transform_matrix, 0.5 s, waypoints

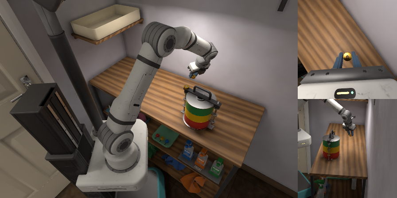R 459 467 173, -16 38 -91, 93 38 -1, 27. Base. Camera 236 -379 810, -5 72 -70, 100 0 -7
matrix: -0.339 0.927 -0.163 0.459 0.845 0.376 0.381 0.467 0.415 -0.009 -0.910 0.173; gripper: 0.027
base: 0.000 0.000 0.000

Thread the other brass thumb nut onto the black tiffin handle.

matrix: -0.659 0.690 -0.299 0.513 0.629 0.724 0.283 0.351 0.412 -0.002 -0.911 0.214; gripper: 0.013
